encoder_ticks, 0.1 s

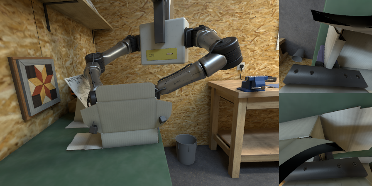R joints 72 14 -103 57 87 -75 16, 596 -109 23, -13 -7 -99, 50 -87 0, 3. L joints 74 22 -111 91 74 -65 104, 486 79 19, 0 0 -100, 49 -87 -1, 10. Torso joints 449. Base. Camera 1078 301 343, -88 -42 -22, -42 91 -6
2869,2204,878,2698,3033,1200,2230,3,2893,2300,791,3079,2886,1311,3237,10,449,0,0,2048

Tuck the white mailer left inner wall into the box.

2872,2206,879,2701,3034,1198,2230,6,2878,2290,786,3057,2879,1324,3231,10,448,0,0,2048
